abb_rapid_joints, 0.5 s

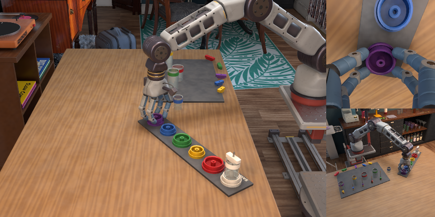R joints -24 51 63 0 66 -25, 959 290 35, 1 0 -100, 66 75 1, 36, tips 19 -26 146, 18 27 146, -18 27 146, -18 -27 146. Torso joints 344. Base. Camera 943 1577 772, -1 -88 -48, -100 0 1
MoveAbsJ [-23.8,50.8,63.0,0.0,65.6,-25.1], vmax, fine, tool0;
g_MoveTo 36.4;
Set_thumb [19.3,-25.9,146.3];
Set_index [18.4,26.6,146.3];
Set_middle [-18.4,27.2,146.5];
Set_ring [-18.4,-26.6,146.3];
Set_torso [344.4];
Set_base [0.0,0.0,0.0];

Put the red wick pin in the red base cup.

MoveAbsJ [-19.1,43.6,68.2,0.0,67.5,-28.7], vmax, fine, tool0;
g_MoveTo 48.6;
Set_thumb [18.3,-32.6,146.3];
Set_index [18.4,32.3,146.3];
Set_middle [-18.4,32.4,146.5];
Set_ring [-18.4,-31.8,146.3];
Set_base [0.0,0.2,0.0];
